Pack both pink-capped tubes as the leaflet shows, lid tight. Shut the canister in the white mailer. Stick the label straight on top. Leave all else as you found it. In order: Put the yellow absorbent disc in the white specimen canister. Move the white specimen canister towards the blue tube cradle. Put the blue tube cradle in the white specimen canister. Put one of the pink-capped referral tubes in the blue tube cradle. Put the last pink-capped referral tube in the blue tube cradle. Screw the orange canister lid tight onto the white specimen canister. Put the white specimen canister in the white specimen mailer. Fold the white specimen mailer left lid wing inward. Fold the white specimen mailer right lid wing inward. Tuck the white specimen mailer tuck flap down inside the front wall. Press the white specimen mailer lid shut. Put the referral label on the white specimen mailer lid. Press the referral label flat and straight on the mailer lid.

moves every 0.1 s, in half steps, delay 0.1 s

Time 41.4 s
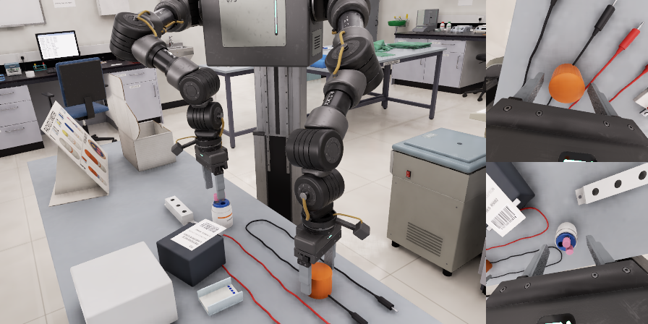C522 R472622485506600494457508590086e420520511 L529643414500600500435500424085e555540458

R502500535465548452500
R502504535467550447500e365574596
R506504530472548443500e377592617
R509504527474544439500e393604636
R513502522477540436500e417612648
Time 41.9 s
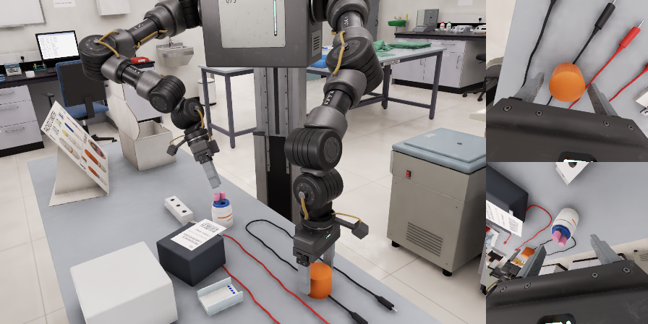C522 R473622493539583460508540591085e389539536 L529643414500600500435500424085e556540458

R514504520477536440500e446610643
R512510516469514473500e483590600
R513516513459492511500e510570555
R521520505453476545500e529554514
R528524502455470562500e545550496
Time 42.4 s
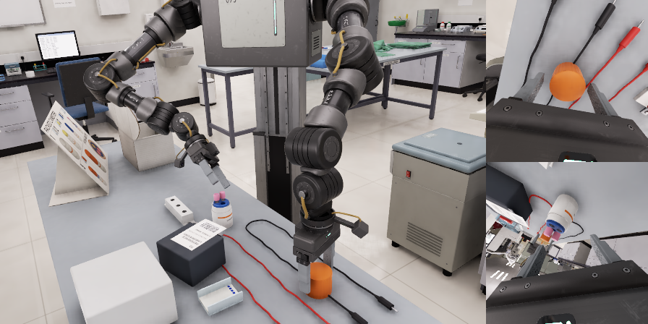C522 R476625497546563437517563576085e385559556 L529643414500600500435500424085e556540458

R533526499457468571500e560552481
R535530498460468576500e572554473
R535532498465468578500e583550465
R536528496469468578500e593546463
R529524495473468580500e592552483
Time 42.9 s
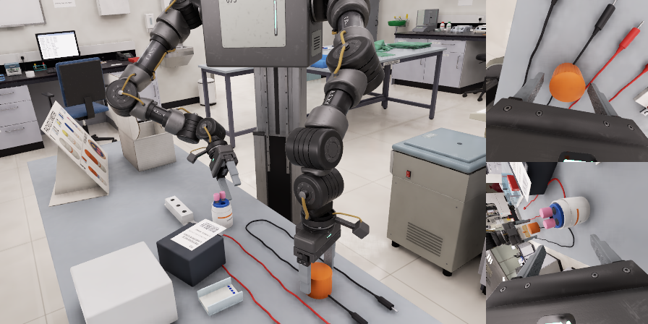C522 R484632496524563426453574548085e403571549 L529643414500600500435500424085e556540458

R519522497474468582500e591556495
R503516501474472578500e590548498
R492508502471478572500e585554518
R479498504465484569500e570574577
R465492506457488566500e548588633
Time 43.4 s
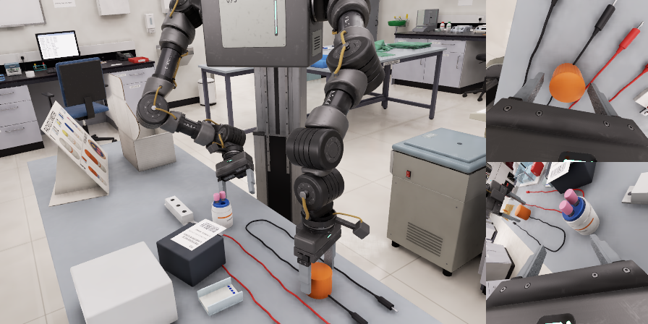C522 R485635496503553415408535519085e423585554 L529643414500600500435500424085e556540458

R453490510459494561500e530572637
R453490512465498551500e520546608
R464490509476500537500e513524567
R479494506485500523500e507514541
R491498500492500511500
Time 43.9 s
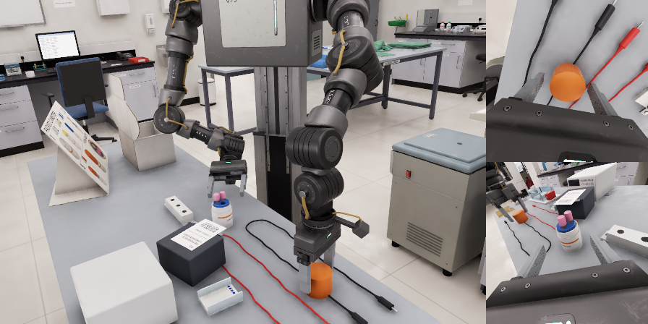C522 R476633498490529405401501511085e428596577 L529643414500600500435500424085e556540458

R498500501
hold
hold
hold
R497510481e503500501 L500500500500500500463
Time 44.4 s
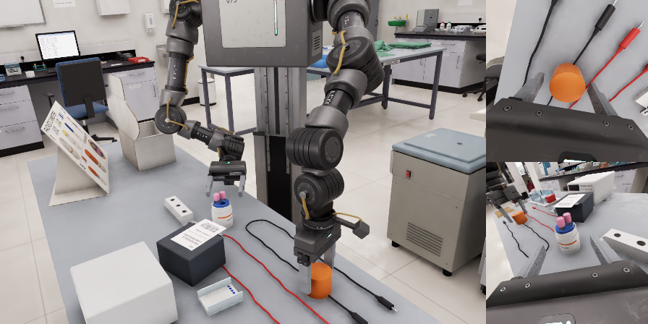C522 R476633498490528404401500511085e428596578 L529643414500600500435500424085e556540458

R496520464e506502504
R496524455e511504504
R498524456e514504502 L500496500
R496524455e514502493 L500472500
R497524457e513498482 L500448500
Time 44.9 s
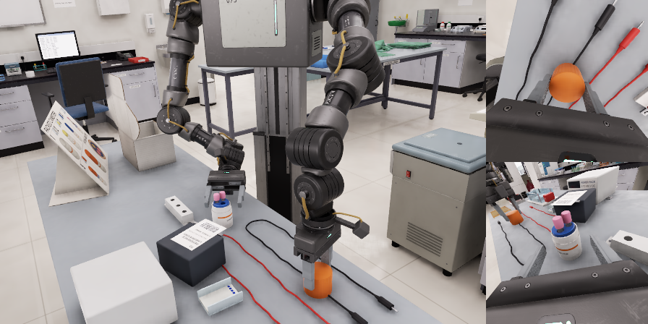C522 R475638488489527404401500511085e431597578 L529641414500600500435500424059e557539458

R497524457 L500454500
R497522459
R497516472
hold
hold
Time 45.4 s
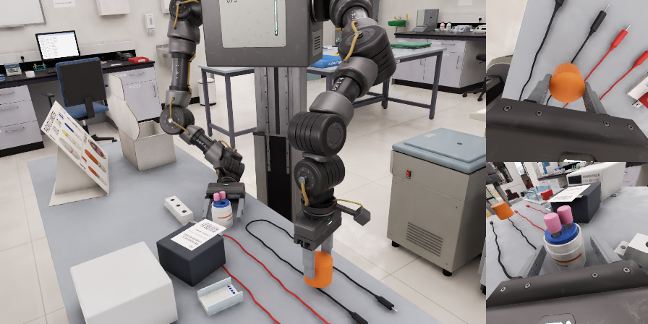C522 R474643480490528404401500511085e434596573 L529635414500600500435500424058e561534456

hold
hold
hold
R500500500500500500461 L469486533500482500500
L441470565500462500500
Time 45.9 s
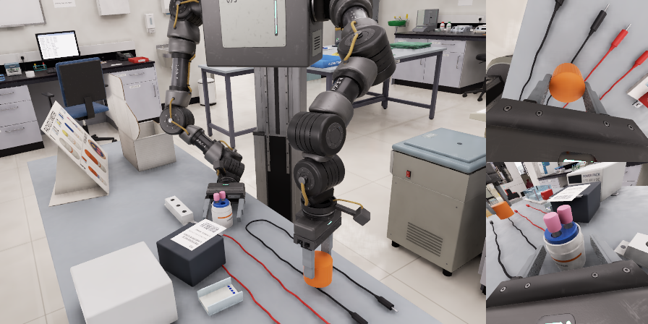C522 R474643480490528404401500511085e434596573 L527635416500600500438500421058e562534456

L421460584500454500500
L422462586500452500500
L420464586500452500500e480496501
L422464586502452499500e467488501
L424464585503452501500e454474498
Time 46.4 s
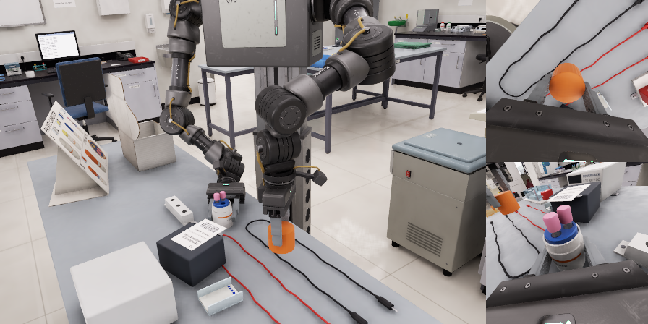C522 R474643480490528404401500511056e434596573 L508625437500600499475499403058e560533455

L424464585501452502500e445462498
L422464586500452500500e436462502
L420462587502452499500e426460508
L420462587502452499500e421456512
L422462586500452500500e421456517
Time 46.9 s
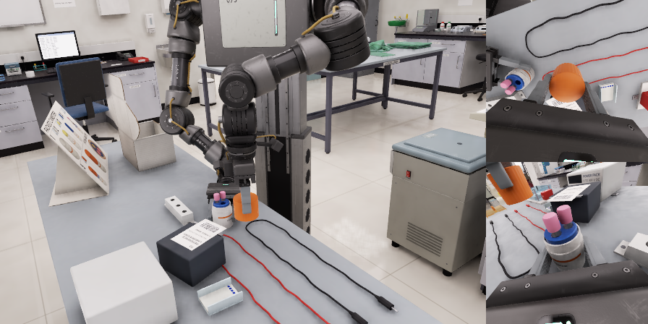C522 R474643480490528404401500511056e434596573 L488616458500600500516500401058e543523456

L424464585500452500500e416462524
L425464584500452500500e419462529
L427470578503452501500e420474533
L437482567501458502500e435494532
L458504541500474500500e459510525
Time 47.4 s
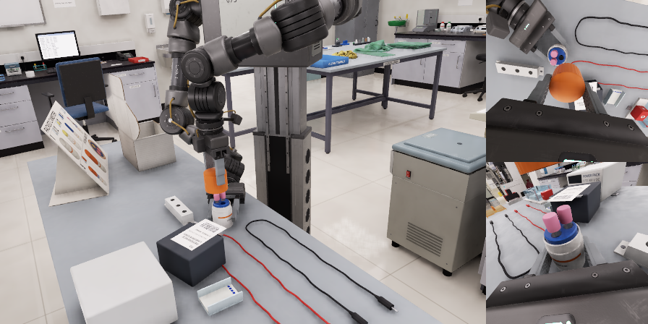C522 R474643480490528404401500511056e434596573 L470609478500600500553500415058e524516463

L478522515500490500500
L493526499
L498518496
hold
hold
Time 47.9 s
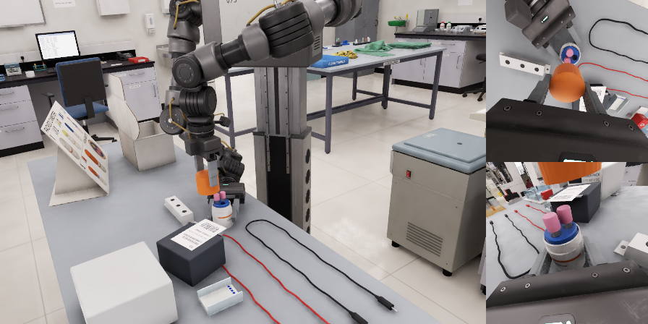C522 R474643480490528404401500511056e434596573 L467613480500600500557500418058e520519466

hold
hold
L515506508
L529512517
L536518522
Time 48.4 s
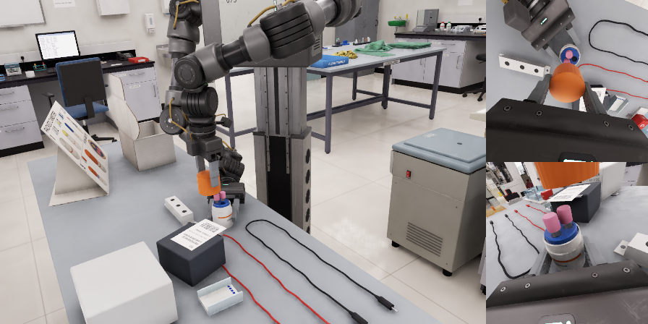C522 R474643480490528404401500511056e434596573 L470614481500600500557500418058e522521465

L534522523
L522542513
L510562506
L501558502
L498538501
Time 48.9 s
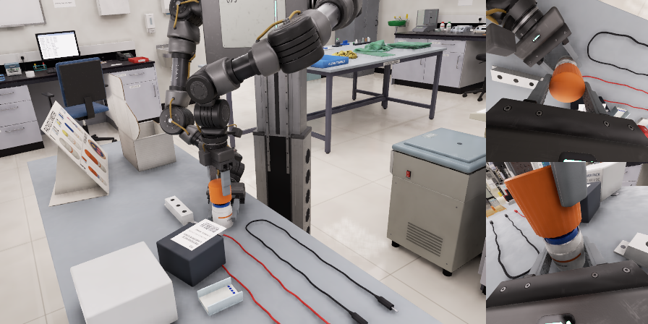C522 R474643480490528404401500511056e434596573 L475625484500600500557500417058e525529465

L500518500
L502512499
L500508500
hold
hold
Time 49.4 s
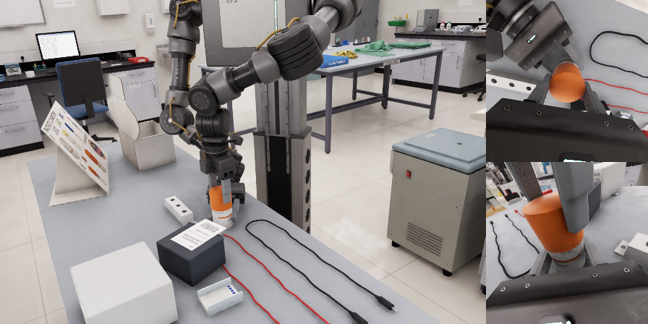C522 R474643480490527404401500511056e434596573 L474628484500600500556500417058e525531466

L499504498500546500500e491484500
L499504498500592500500
L499504498500620500500
L500504500500620500500e479464504
L499504498500620500500
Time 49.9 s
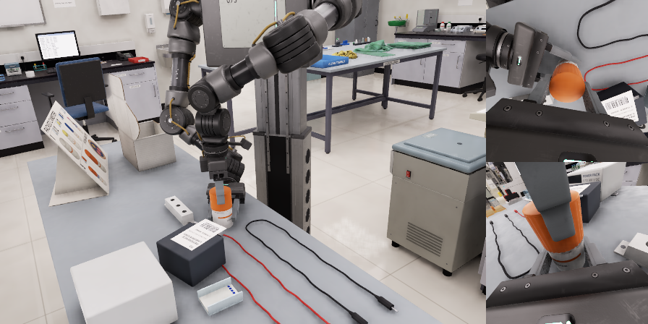C522 R474643480490528404401500511056e434596573 L474628484500600500490500400058e522525466

L499504498500622500500
L501504497500620500500e491486504
L501504497498622501500
L501504497498620501500e496498502
L501504497498620501500e502510499
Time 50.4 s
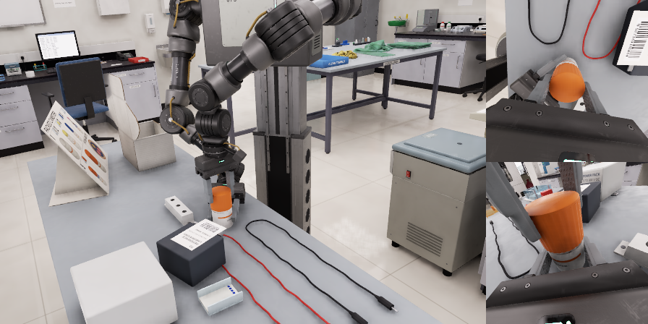C522 R474643480490527404401500511056e434596573 L474628485500600500409500458058e519520467

L499504498499622498500e503508501
L499504498500620500500e496502502
L499504498498620501500e498500501
L501504497498622501500e500502500
L499504498500622500500e498504501
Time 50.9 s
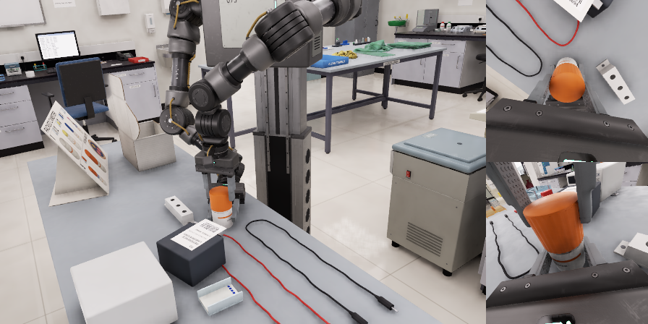C522 R474643480490527404401500511056e434596573 L474628485500600500417500556058e519521467

L499504498500622500500e498504501
L499504498498620501500e495500503
L499504498500620500500e503502501
L499504498500622500500e504508500
L499504498500620500500
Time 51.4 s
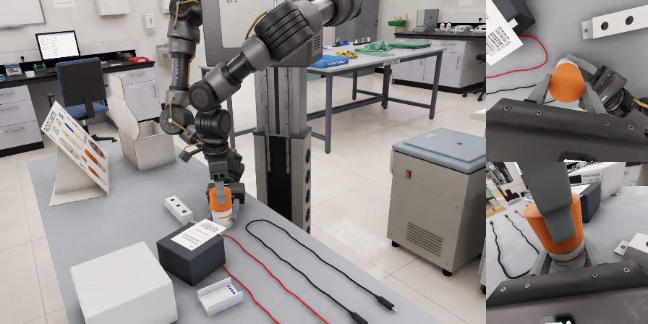C522 R474643480490527404401500511056e434596573 L474628484500600500507500600058e519521467

L499504498500620500500e498500501
L499504498500620500500e502506499
L499504498500620500500e500506500
L499504498500620500500e501506502
L500504500500620500500
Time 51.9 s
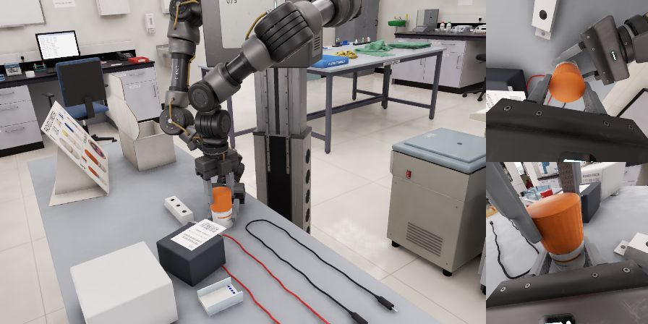C522 R474643480490528404401500511056e434596573 L474629484500600500590500544058e519521467

L500504500500612500500
L500504500500576500500
L500504500500534500500
hold
hold
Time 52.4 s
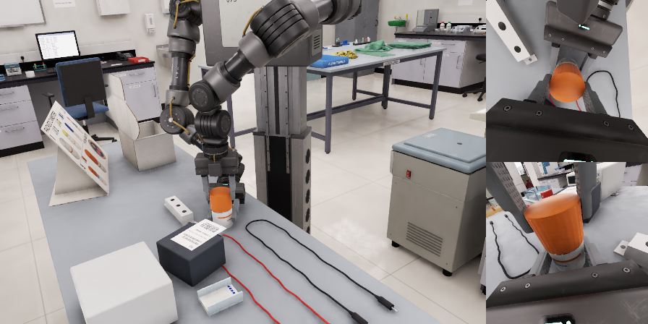C522 R474643480489527404401500511056e434596573 L474629484500600500600500492058e517518468

L500504500500500500514
hold
hold
hold
L500498500500492500500
